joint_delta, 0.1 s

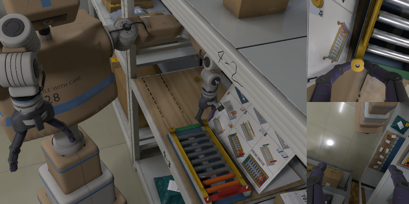R joints 150 10 -122 83 -84 59 60, 368 -179 453, 0 0 -100, 0 100 0, 126, tips 0 -74 146, 0 74 147. L joints 58 85 -78 101 -70 -7 -166, 257 531 67, 0 0 -100, -2 -100 0, 23, tips 0 20 146, 0 -20 146. Torso joints 551. Base. Camera 946 -302 1046, -60 48 -64, 62 79 0

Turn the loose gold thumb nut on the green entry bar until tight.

L495500504498501502587486t500500500i500501499
